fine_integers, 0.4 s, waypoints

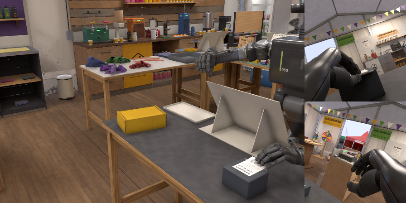R 558 -129 347, 52 57 -64, 68 18 71, 24, tips 15 27 125, 21 66 126, 4 66 125, -12 67 122, -27 69 109. L 636 237 81, 76 -45 -47, -52 1 -85, 0, tips 16 -42 124, 21 -53 125, 4 -57 126, -12 -58 122, -28 -52 109. Base. Camera 1486 784 643, -53 -79 -32, -83 56 -2
55761,-12868,34722,14560,22963,12633,2404,1497,2702,12450,2107,6615,12560,428,6597,12544,-1221,6668,12177,-2734,6921,10915,63557,23719,8108,-14498,19125,-13404,0,1567,-4159,12424,2074,-5340,12507,439,-5730,12625,-1218,-5847,12156,-2793,-5207,10893,0,0,0

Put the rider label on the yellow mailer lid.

55789,-12794,34722,14645,23000,12632,2400,1496,2705,12446,2105,6634,12565,428,6589,12547,-1222,6661,12180,-2738,6903,10914,63723,23679,8524,-14506,19100,-13445,144,1563,-5110,12111,2088,-4854,12340,465,-5070,12336,-1187,-5592,12061,-2643,-5226,10901,6,7,-2
